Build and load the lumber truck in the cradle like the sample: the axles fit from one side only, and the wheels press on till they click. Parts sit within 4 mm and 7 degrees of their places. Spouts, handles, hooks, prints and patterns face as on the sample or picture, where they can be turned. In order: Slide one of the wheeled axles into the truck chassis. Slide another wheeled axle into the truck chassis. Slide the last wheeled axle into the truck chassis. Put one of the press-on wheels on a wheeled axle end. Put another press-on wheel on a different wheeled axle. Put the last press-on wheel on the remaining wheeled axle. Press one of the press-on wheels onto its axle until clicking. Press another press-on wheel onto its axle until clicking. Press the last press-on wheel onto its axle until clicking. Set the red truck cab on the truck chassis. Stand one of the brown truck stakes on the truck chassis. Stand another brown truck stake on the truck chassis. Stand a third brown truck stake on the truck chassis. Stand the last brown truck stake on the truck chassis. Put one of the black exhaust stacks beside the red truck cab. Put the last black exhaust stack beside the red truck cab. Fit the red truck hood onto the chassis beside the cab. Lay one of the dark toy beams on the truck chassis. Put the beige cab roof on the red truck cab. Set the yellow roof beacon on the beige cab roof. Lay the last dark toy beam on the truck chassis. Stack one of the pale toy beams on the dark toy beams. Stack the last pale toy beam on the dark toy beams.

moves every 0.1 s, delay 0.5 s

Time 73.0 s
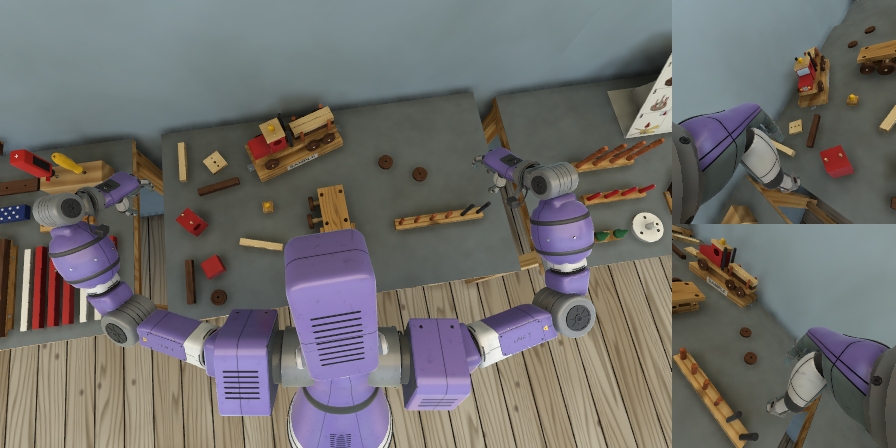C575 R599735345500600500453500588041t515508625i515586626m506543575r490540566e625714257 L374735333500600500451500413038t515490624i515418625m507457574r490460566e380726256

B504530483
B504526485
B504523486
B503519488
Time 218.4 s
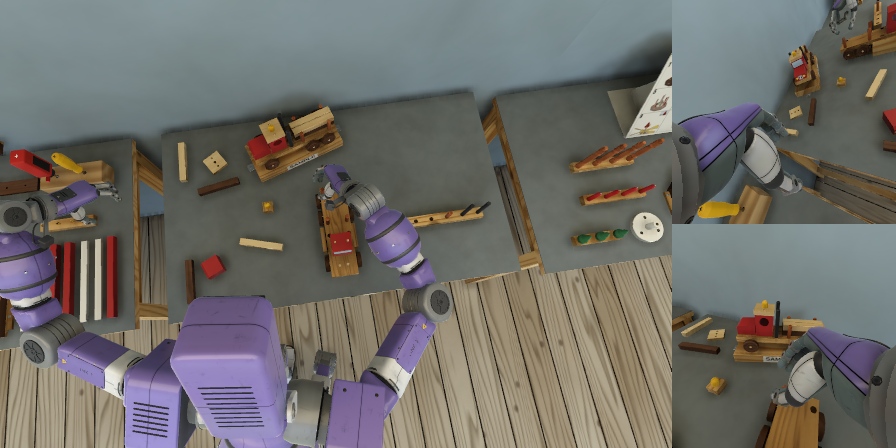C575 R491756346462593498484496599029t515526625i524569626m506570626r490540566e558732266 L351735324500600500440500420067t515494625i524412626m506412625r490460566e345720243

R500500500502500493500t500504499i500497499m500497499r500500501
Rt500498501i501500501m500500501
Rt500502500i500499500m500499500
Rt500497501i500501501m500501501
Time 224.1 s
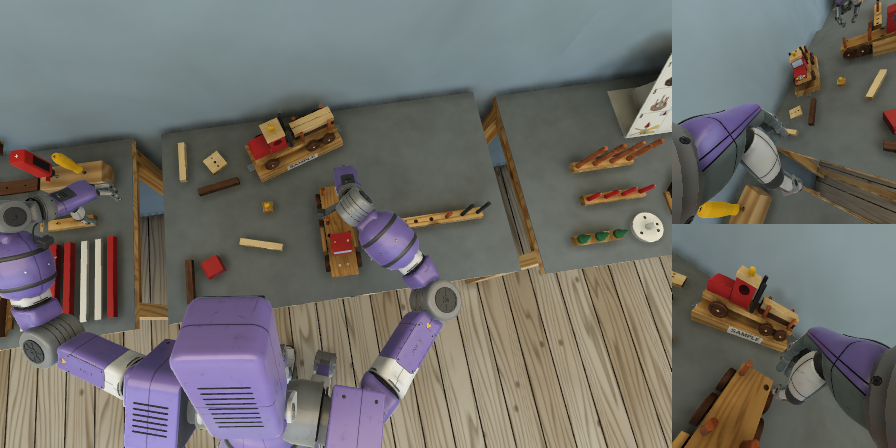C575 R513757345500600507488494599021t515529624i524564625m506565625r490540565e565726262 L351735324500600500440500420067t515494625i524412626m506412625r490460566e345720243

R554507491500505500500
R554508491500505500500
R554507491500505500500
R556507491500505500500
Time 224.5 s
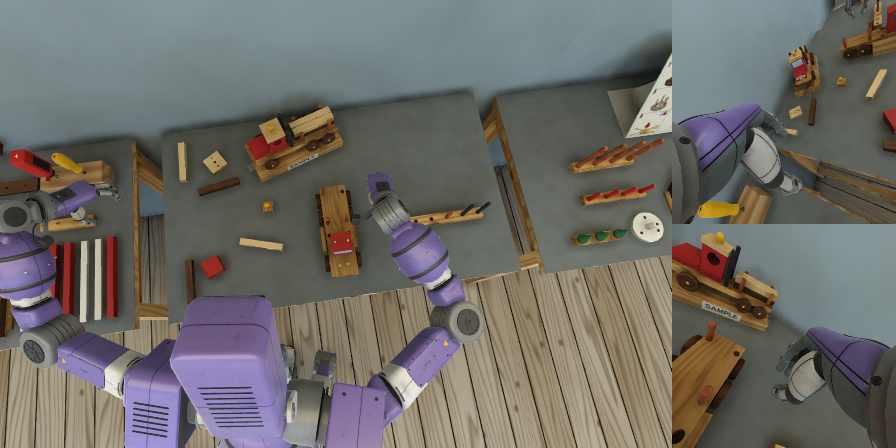C575 R536760341500600506495494600021t515529624i524564625m506565625r490540566e576726250 L351735324500600500440500420067t515494625i524412626m506412625r490460566e345720243

R555508490500505500500e510494481
R554508491500504500500e508493483
R550507492500504500500
R542505493500504500500
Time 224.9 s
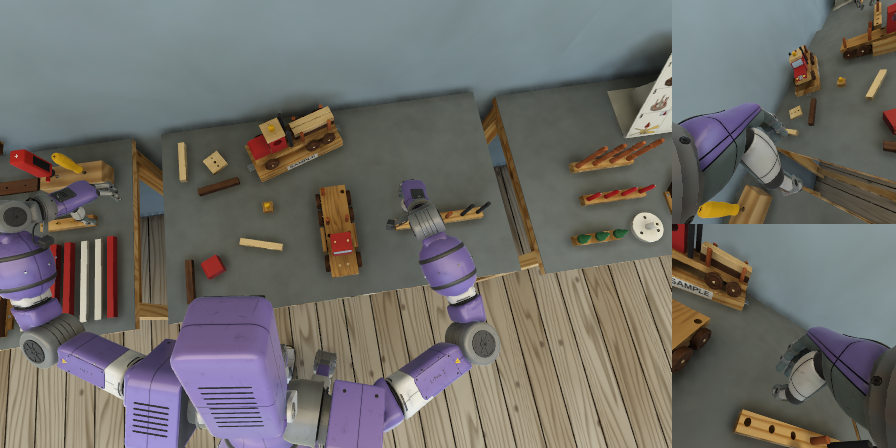C575 R562763337500600506503494600021t515529624i524564625m506565625r490540566e582725240 L351735324500600500440500420067t515494625i524412626m506412625r490460566e345720243

R532505494
R520502496500502500500
hold
R501500500
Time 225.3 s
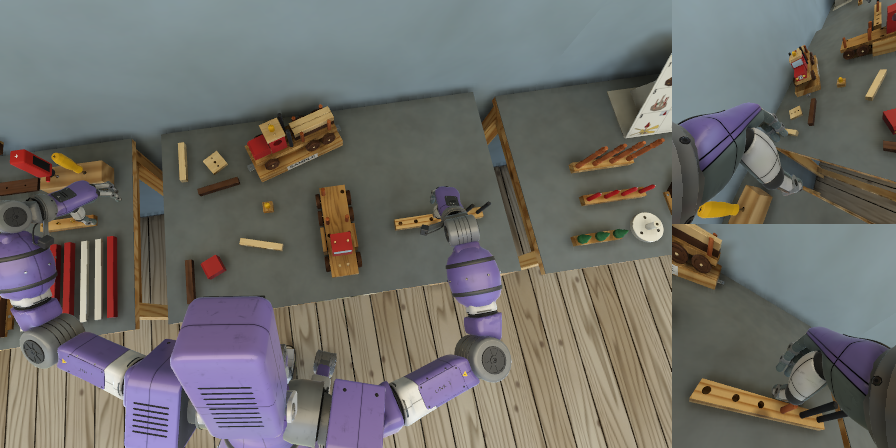C575 R581766334500600506508494599021t515529624i524564625m506565625r490540566e586723233 L351735324500600500440500420067t515494625i524412626m506412625r490460566e345720243

hold
hold
hold
R500500500
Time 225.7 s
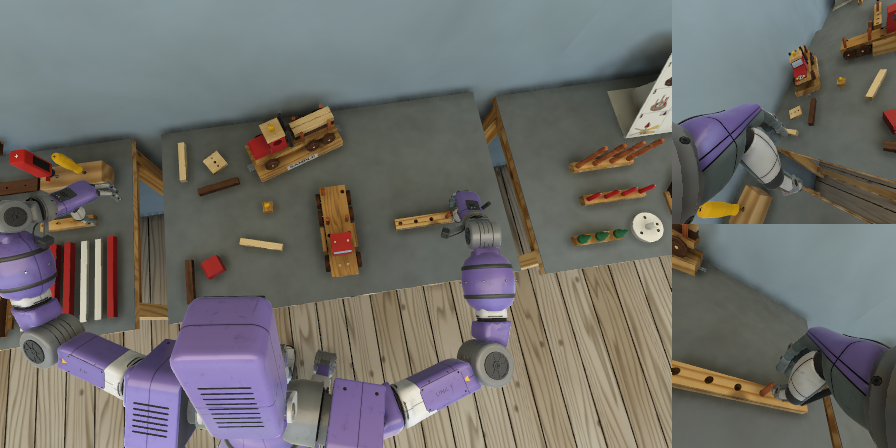C575 R591767332500600506511494599021t515529624i524564625m506565625r490540566e586723231 L351735324500600500440500420067t515494625i524412626m506412625r490460566e345720243

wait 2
R500509501
R500517501
R500521501500499500500
R501519501
R501517501
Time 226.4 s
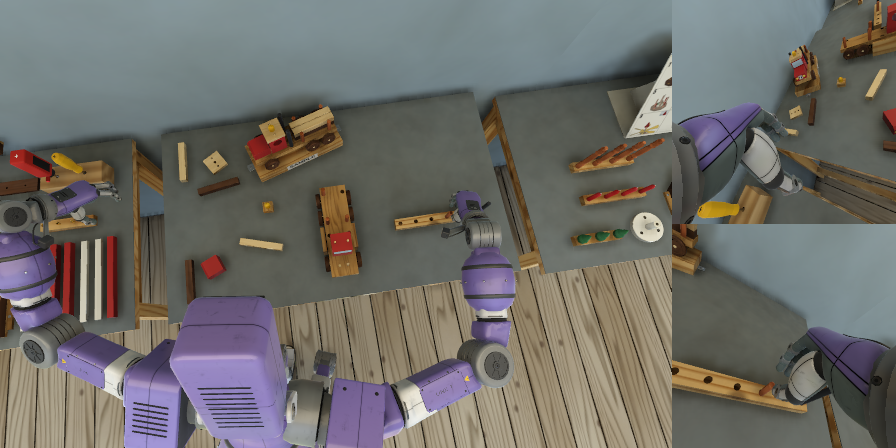C575 R591767332500600506511494599021t515529624i524564625m506565625r490540566e586723231 L351735324500600500440500420067t515494625i524412626m506412625r490460566e345720243

R500515501
R500508501
R500503500
hold
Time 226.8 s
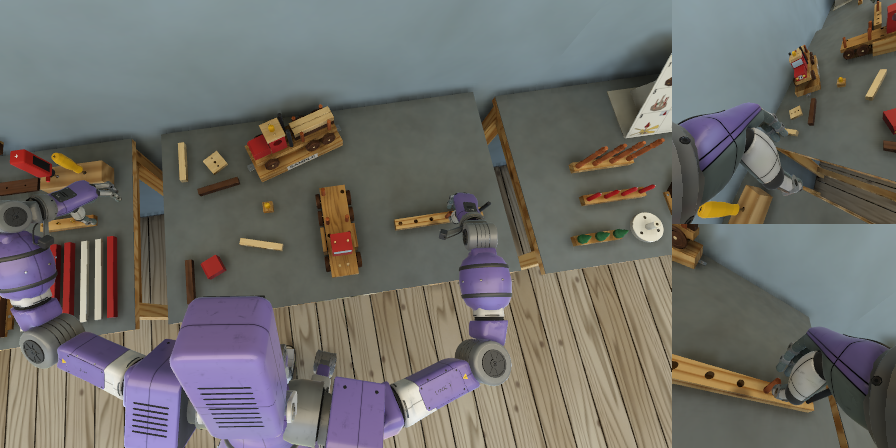C575 R591776333500600506510494599021t515529624i524564625m506565625r490540566e586726232 L351735324500600500440500420067t515494625i524412626m506412625r490460566e345720243

hold
Rt500504500i500496500m500496500
hold
Rt500504500i500496500m500496500
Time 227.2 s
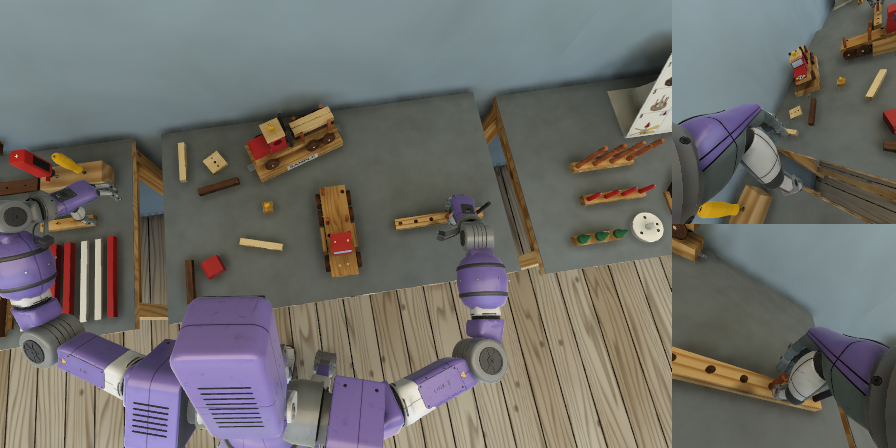C575 R591778333500600506510494599021t515529624i524564625m506565625r490540566e585727232 L351735324500600500440500420067t515494625i524412626m506412625r490460566e345720243

Rt499504500i500495500m500496500
Rt499504500m500496500
Rt500504500i500495500m500495500
Rt500504500i500495500m500495500
Rt500499500i500495500m500501500
Rt500503499i500499499m500499499
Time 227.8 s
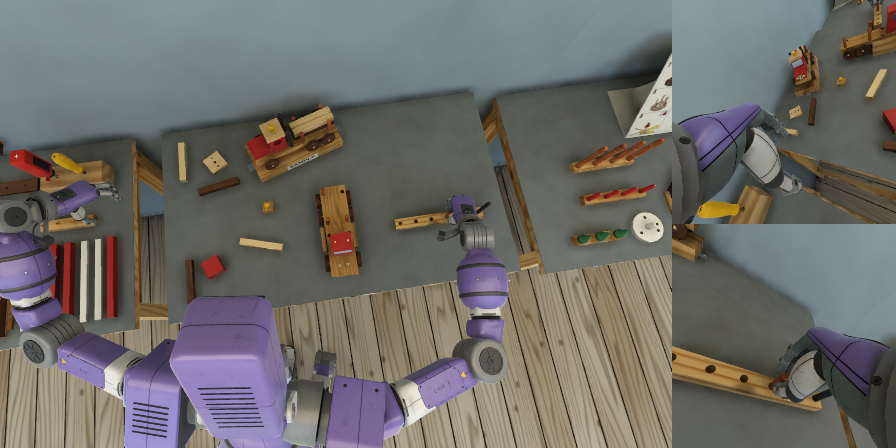C575 R591778333500600506510494599012t516533624i524560625m506561625r490540566e585727232 L351735324500600500440500420067t515494625i524412626m506412625r490460566e345720243

Rt501509497i499498498m500496498r500500498
Rt501512496i499498498m500494498r500500497
Ri499497499r500500497
R500495500t501509497i499496499r500500497
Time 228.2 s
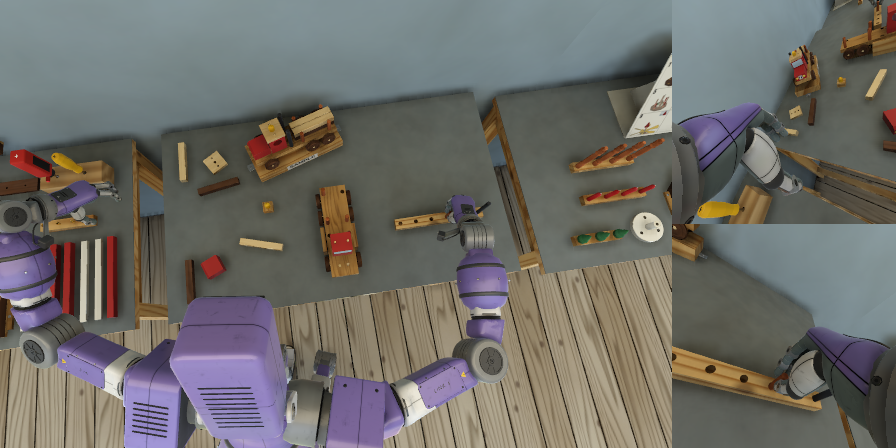C575 R591778333500600506510494599005t515536625i524555626m506557626r490540566e585727232 L351735324500600500440500420067t515494625i524412626m506412625r490460566e345720243

R500485500r500500497
R500475500m499494497r500500497
R500470500
R491471502500498500500r500501497
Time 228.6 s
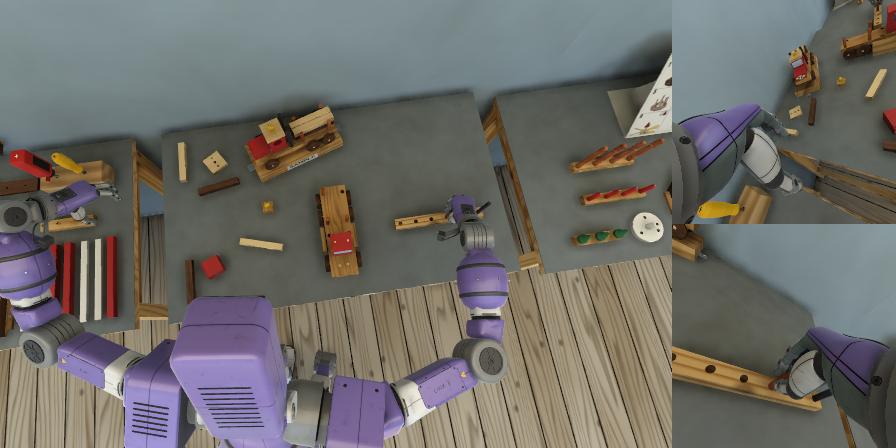C575 R591778333500600506510494599003t515538624i524555625m507557625r490540563e585727232 L351735324500600500440500420067t515494625i524412626m506412625r490460566e345720243

R476474506500496500500
R461482509500493500500e498494510
R452488511500491500500m500495498r500501498
R447492511499490500500
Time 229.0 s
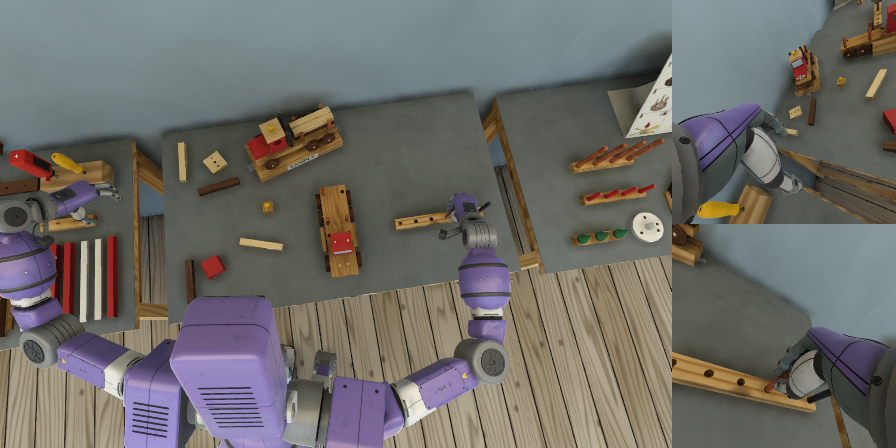C575 R591770333500600506510494599003t515538624i524555625m506557625r490540560e586724232 L351735324500600500440500420067t515494625i524412626m506412625r490460566e345720243

R447493511500491500500
R446494512500490500500
R447494512500490500500
R448494512500491500500
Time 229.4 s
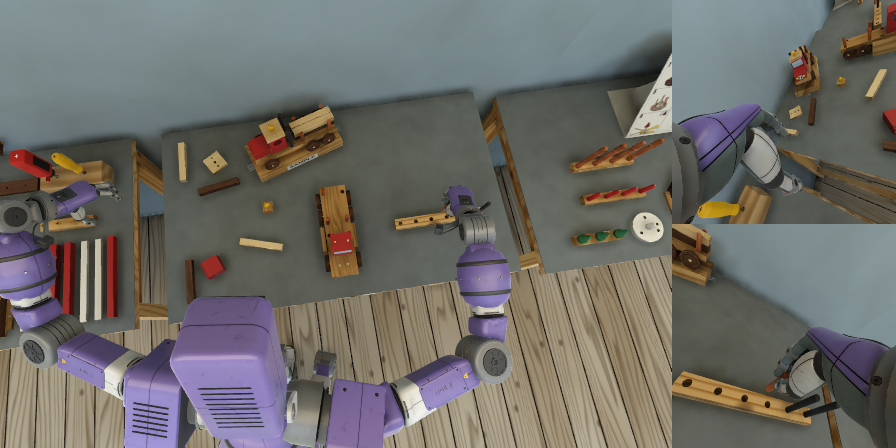C575 R577762336500600506501494600003t516538624i524554625m506557625r490541557e585722235 L351735324500600500440500420067t515494625i524412626m506412625r490460566e345720243

R448493511500491501500e485499524
R447494511500491501500e483498525
R448494511500491500500t499508498r500501500
R448494511500490500500
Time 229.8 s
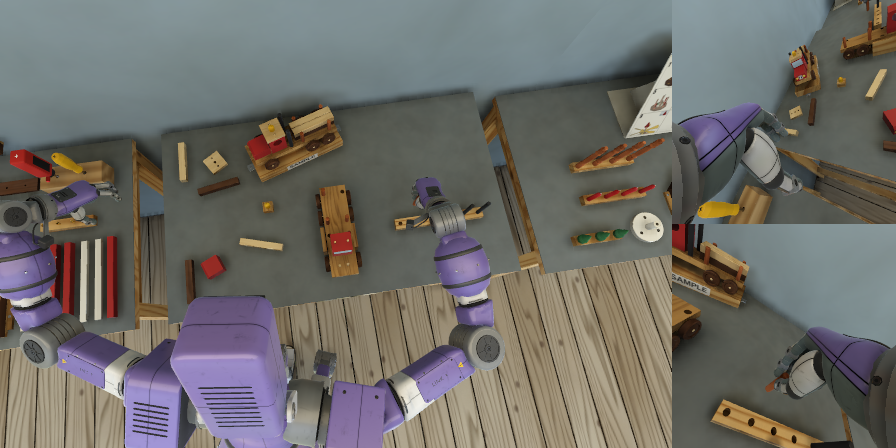C575 R554759341499600506487494599003t516538624i524554625m506557625r490542556e580724244 L351735324500600500440500420067t515494625i524412626m506412625r490460566e345720243

R449493511500490500500
R451498511500491500500
R458507509500493500500
R470514507501495500500
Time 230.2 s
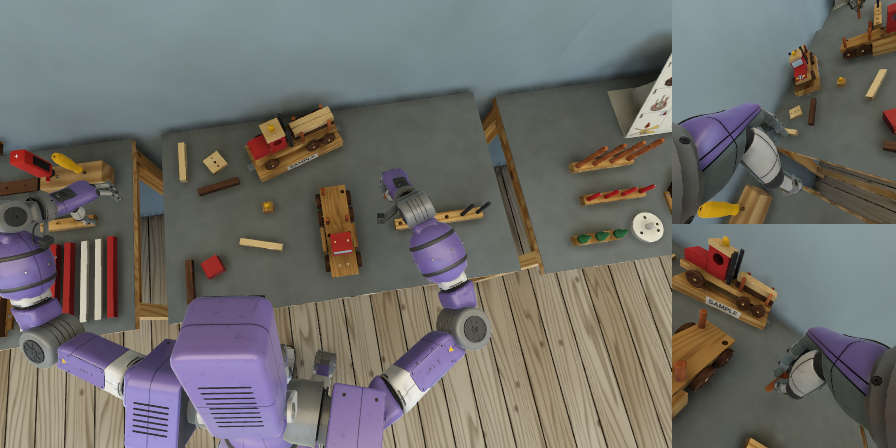C575 R534756345498600506476494597003t515538624i524554625m506557625r490542556e573724254 L351735324500600500440500420067t515494625i524412626m506412625r490460566e345720243

R485518503
R496516501
Re501500499
hold
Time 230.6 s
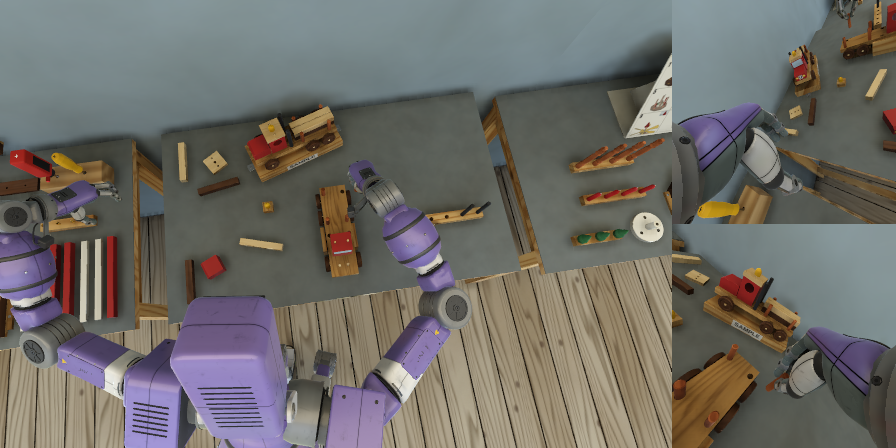C575 R514755349498600505463495593003t515538624i524554625m506557625r490543556e563725264 L351735324500600500440500420067t515494625i524412626m506412625r490460566e345720243

hold
hold
hold
hold
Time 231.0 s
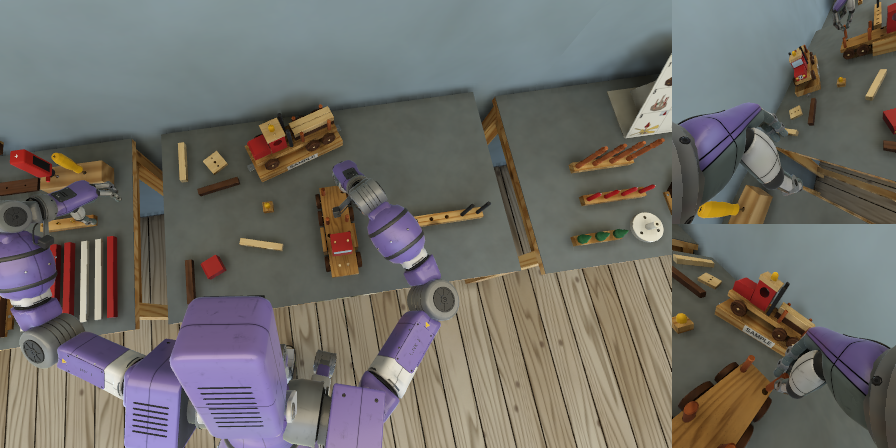C575 R508761350498600506460494592003t515538624i524554625m506557625r490543556e561727265 L351735324500600500440500420067t515494625i524412626m506412625r490460566e345720243

hold
R500501499
R499503498500499498500
R499505498
R499506499
R500506500
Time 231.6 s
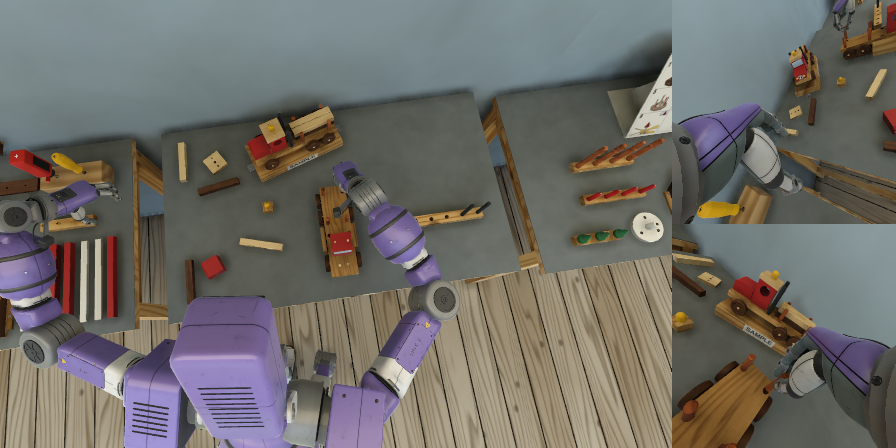C575 R508761350498600506461494592003t515538624i524554625m506557625r490543556e561727265 L351735324500600500440500420067t515494625i524412626m506412625r490460566e345720243

R501506500
R500506500
R500506500
R500507500t500509497i499498499m500494497
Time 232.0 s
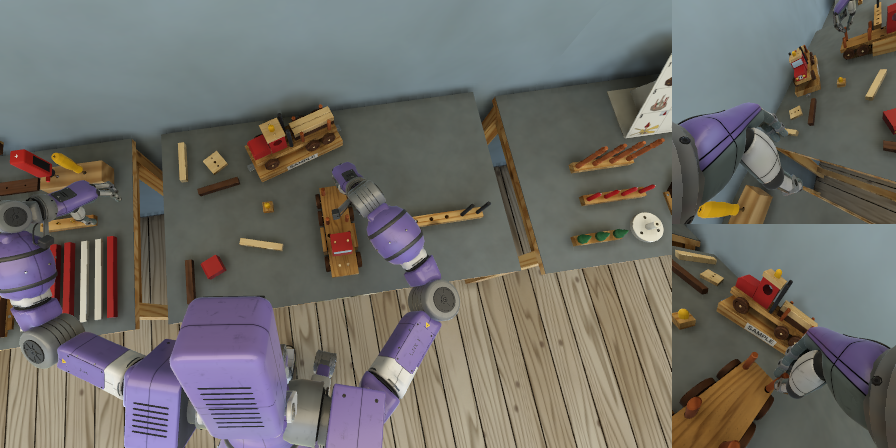C575 R508763350499600506460494591003t515538624i524553625m506557625r490543556e561727265 L351735324500600500440500420067t515494625i524412626m506412625r490460566e345720243

R500508500t500511496i499497499m500493497
R500509500t500512496
R500509500t500512495i499496498m500492496
R501508500
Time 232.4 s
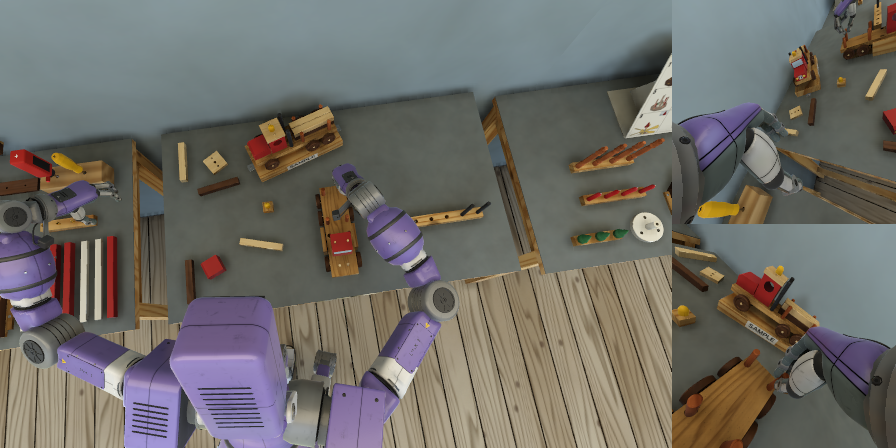C575 R508765350499600506460494591002t515538624i524553625m506557625r490543556e561728264 L351735324500600500440500420067t515494625i524412626m506412625r490460566e345720243

hold
R500505499t500512496i499497499
R500504499
hold
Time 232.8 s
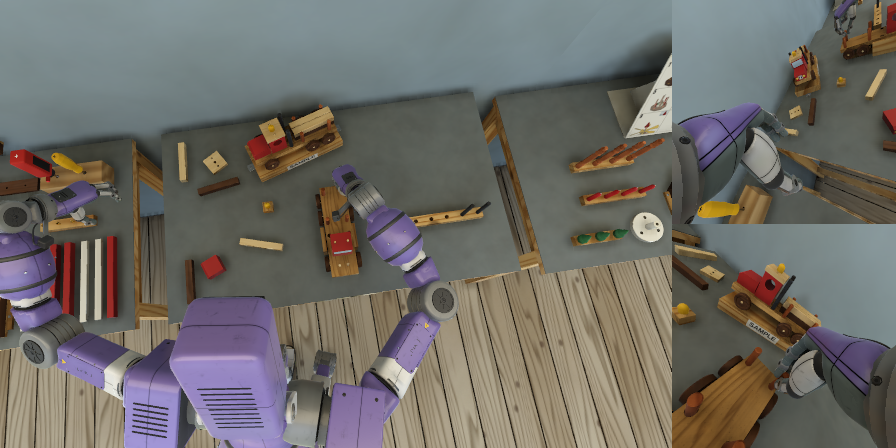C575 R508767350499600506460494591002t515539624i523553624m506557625r490543556e561729264 L351735324500600500440500420067t515494625i524412626m506412625r490460566e345720243

hold
Rt500506498i500498499m500496498
R500503500t500500499i500499500m500499500
Rt500499500i500501500m500501500
R500500500t500498500i500502500m500502500
R500491500t500498500i500503500m500502500
R500480500t500498500i500503500m500502500
R500471500t500494500i500508500m500506500r500499504
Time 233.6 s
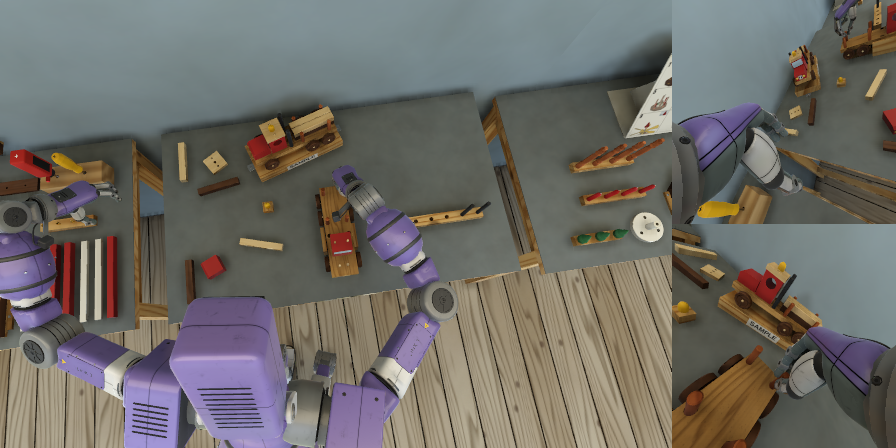C575 R508768350499600506460494591004t515537624i524554625m506558625r490543556e561730264 L351735324500600500440500420067t515494625i524412626m506412625r490460566e345720243

R504468499500501500500m500505500r500498506
R520474497500505500500t500495501i500506501r500497507
R538484494500509500500r500499505
R550494491500512500500r500500504e525494479
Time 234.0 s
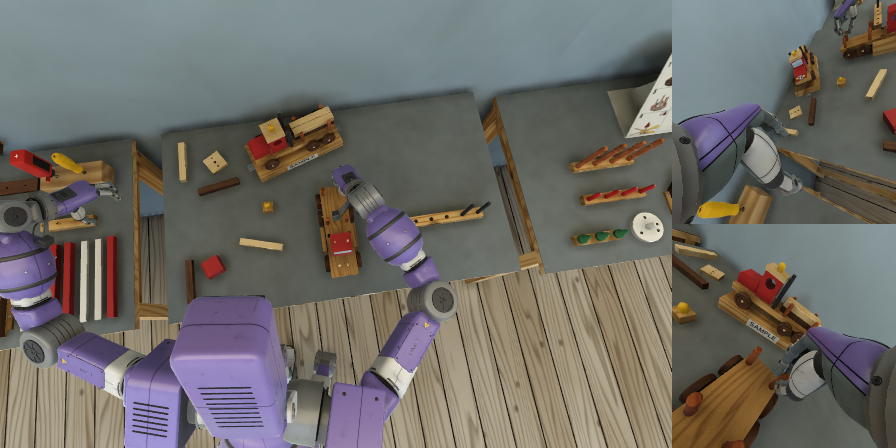C575 R508764350499600506460494591008t515535624i524557625m506560625r490543556e561728265 L351735324500600500440500420067t515494625i524412626m506412625r490460566e345720243

R555498491500513500500r500500502e526495475
R556500490500513501500e523497476
R555501491500513501500e521498475
R557502490500513500500e519497475
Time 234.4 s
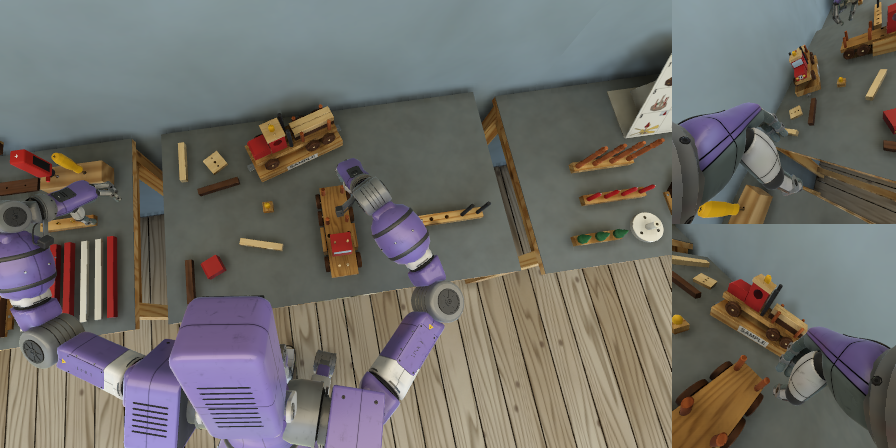C575 R515754349500600506466494594021t515529624i524565625m506565625r490540564e565724263 L351735324500600500440500420067t515494625i524412626m506412625r490460566e345720243

R557501490500513500500e516497478
R557501490500514500500e515495478
R554502491500513500500e512497481
R555501491500513500500e510497482
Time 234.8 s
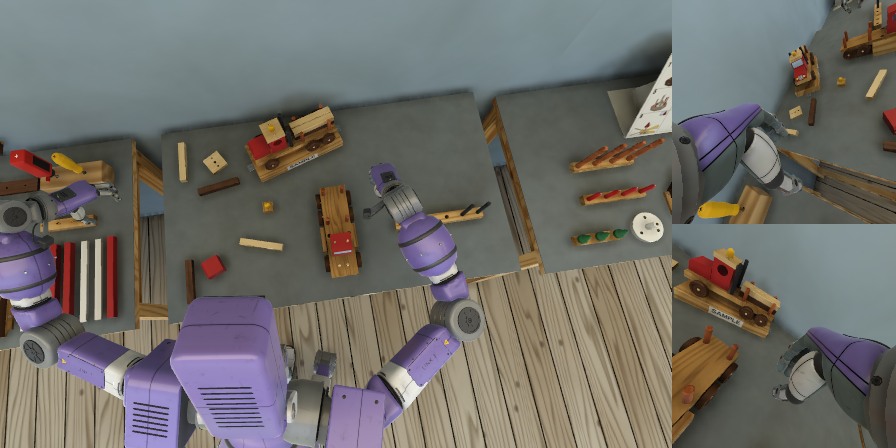C575 R538753345500600506484494599021t515529625i524565625m506565625r490540566e575722252 L351735324500600500440500420067t515494625i524412626m506412625r490460566e345720243

R556502490500513500500e509497484
R555502490500513500500
R555501491500513500500
R553501491500513500500
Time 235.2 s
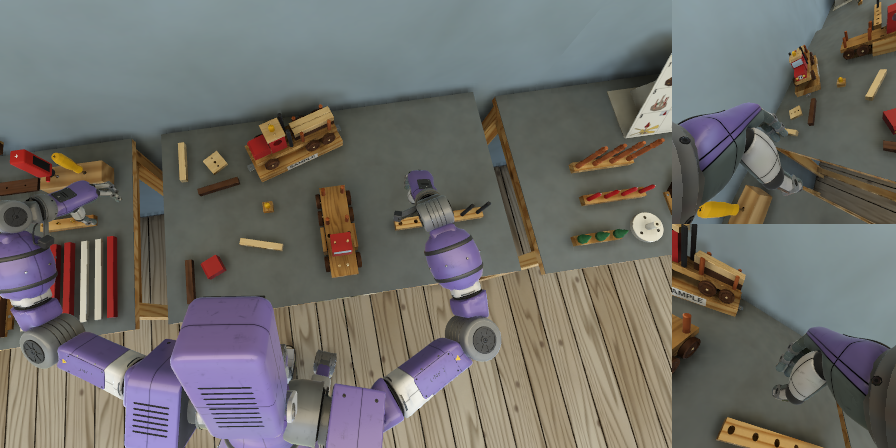C575 R562754341501600506503494600021t515529625i524565625m506565625r490540566e581721243 L351735324500600500440500420067t515494625i524412626m506412625r490460566e345720243

R548502492500512500500
R538501493500509500500
R526500495500506500500
R513500498500504499500
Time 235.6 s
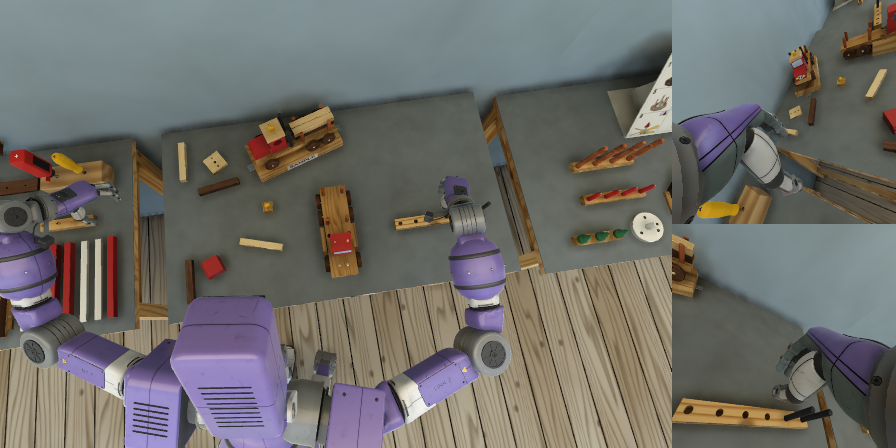C575 R588754337501600506524494597021t515529625i524565625m506565625r490540566e585720237 L351735324500600500440500420067t515494625i524412626m506412625r490460566e345720243

hold
hold
hold
R500500500
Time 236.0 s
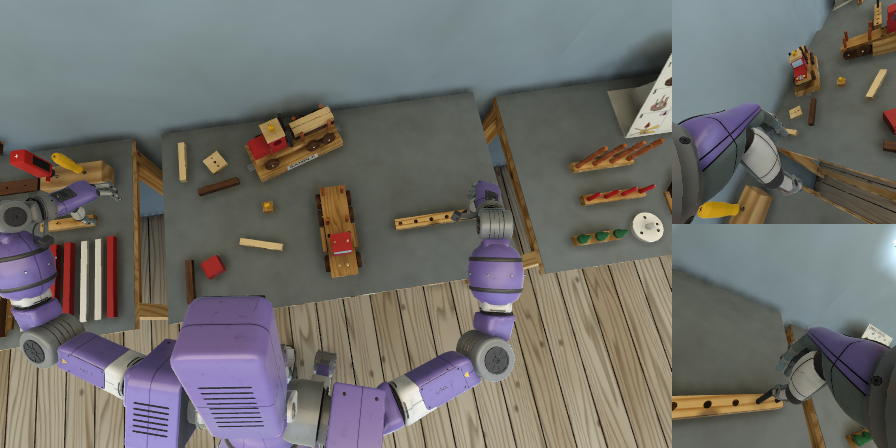C575 R602755335501600506535494594021t515529625i524565625m506565625r490540566e585719235 L351735324500600500440500420067t515494625i524412626m506412625r490460566e345720243

hold
hold
R500509500
R500517501500500501500
R501521501
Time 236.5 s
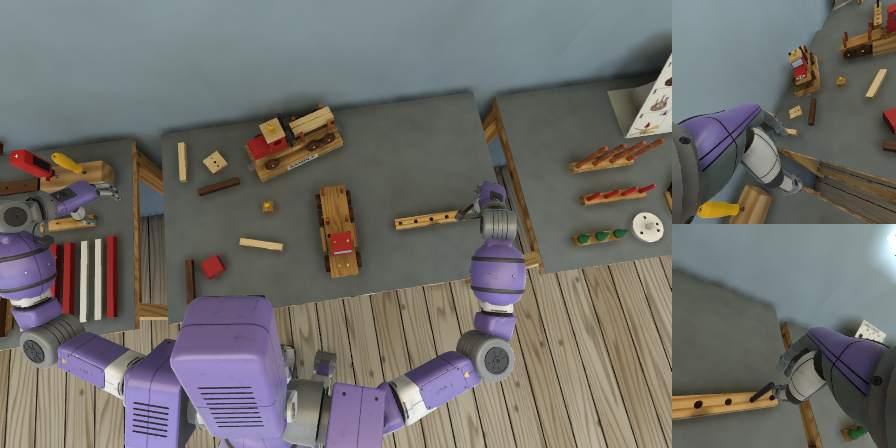C575 R603755334503600506536494593021t515529625i524565625m506565625r490540566e585719235 L351735324500600500440500420067t515494625i524412626m506412625r490460566e345720243

R501520501
R501517500
R500514500
R500508501
hold
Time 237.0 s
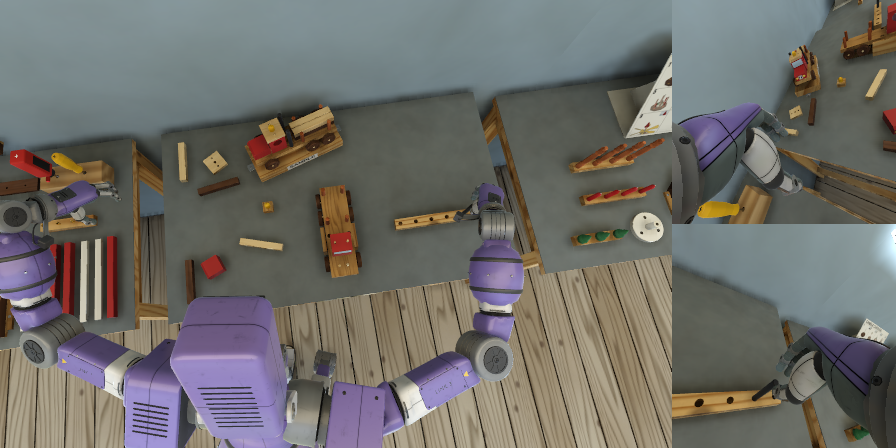C575 R603760335502600505536494593021t515529625i524565625m506565625r490540566e585721235 L351735324500600500440500420067t515494625i524412626m506412625r490460566e345720243

R500500500
Re501496499
hold
hold
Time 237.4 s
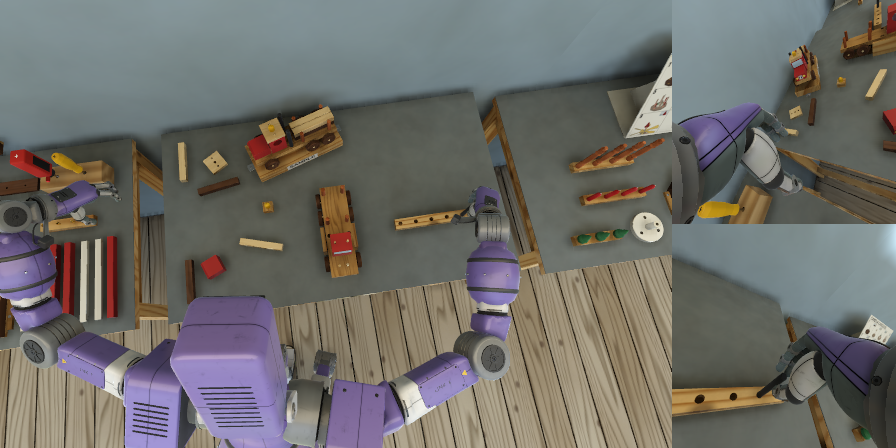C575 R603766335502600506536494593021t515529625i524565625m506565625r490540566e585723235 L351735324500600500440500420067t515494625i524412626m506412625r490460566e345720243

Rt500504500i500497500m500498500
Rt500506500i500495500m500495500
Rt500506500i500494500
Rt500506500i500494500m500495500
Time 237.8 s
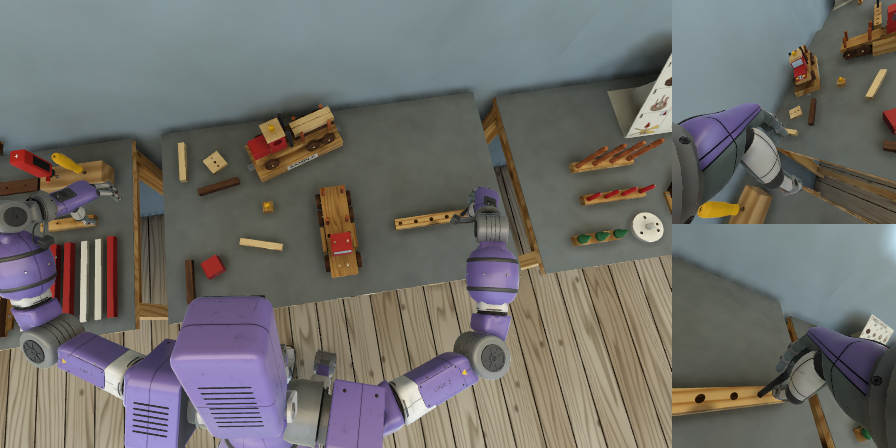C575 R603766335502600506536494593021t515529625i524565625m506565625r490540566e585722235 L351735324500600500440500420067t515494625i524412626m506412625r490460566e345720243

Rt500505500i500494500m500495500
Rt500505500i500494500m500495500
Rt500502500i500496500m500499500
Rt501507497i499497498m500498498
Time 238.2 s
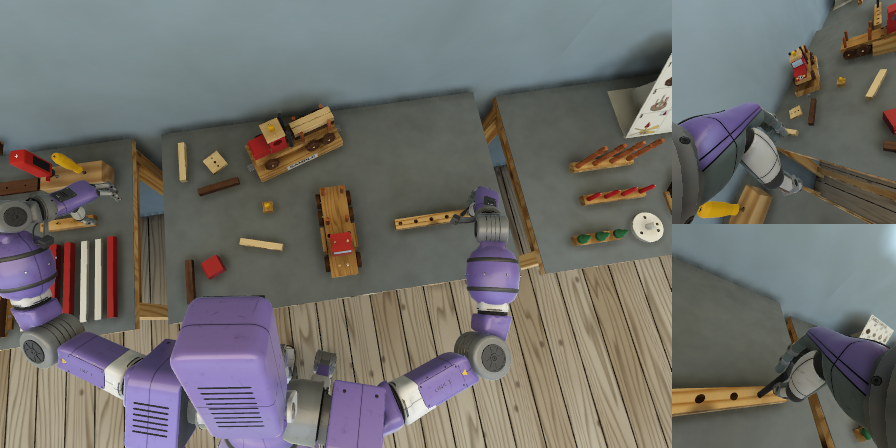C575 R603766335502600506536494593012t515534625i524560626m506561625r490540566e585722235 L351735324500600500440500420067t515494625i524412626m506412625r490460566e345720243

Rt501513495i498496497m500496497r500500497
Rt502514495i498495497m500494497
R500498500t501510497i499496499m500495498r500500497
R500489500t501509497r500500497
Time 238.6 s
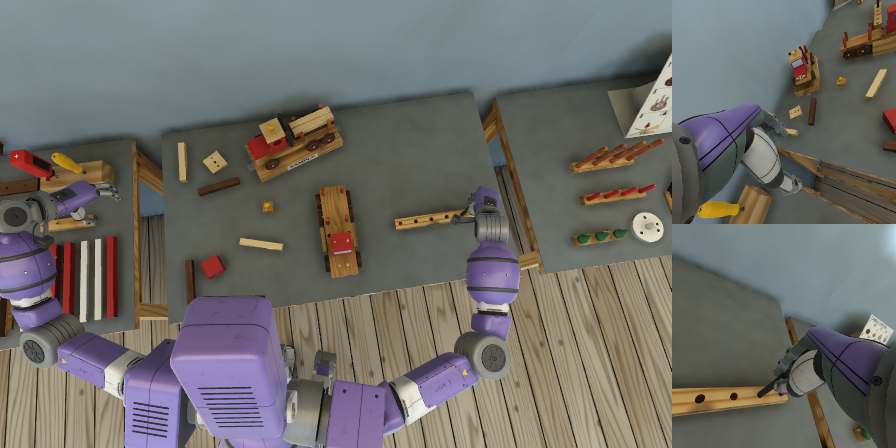C575 R603766335502600506536494593005t515536625i524555626m506558626r490540566e585722235 L351735324500600500440500420067t515494625i524412626m506412625r490460566e345720243

R499478500500499500500i499495498
R496469499500498500500r500500497
R489466498500497500500
R471474495500492500500r500501497
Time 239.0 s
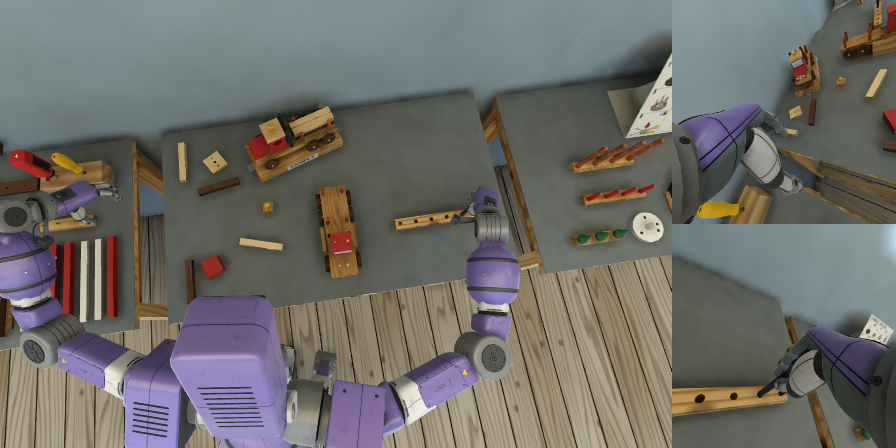C575 R603766335502600505536494593003t515539624i524555625m507558625r490540563e585722235 L351735324500600500440500420067t515494625i524412626m506412625r490460566e345720243

R454486493500487500500
R444493491500484500500t501510497m499494498r500501498
R444494490500484500500t501512496m499493497r500501499
R444495490499484501500t502513495i498495498r500501499e502497496
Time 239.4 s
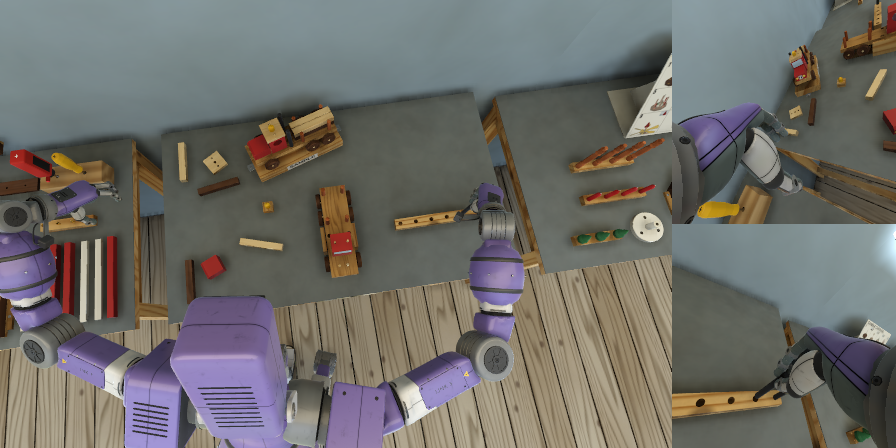C575 R601754334502600506534494594003t515539624i524555625m507558625r490540559e586719235 L351735324500600500440500420067t515494625i524412626m506412625r490460566e345720243

R443494490499484501500r500501499e501496499
R443494490500484500500i499494498m500492496r500501499
R443494491500483500500t501512496i499494498
R443494491499483501500
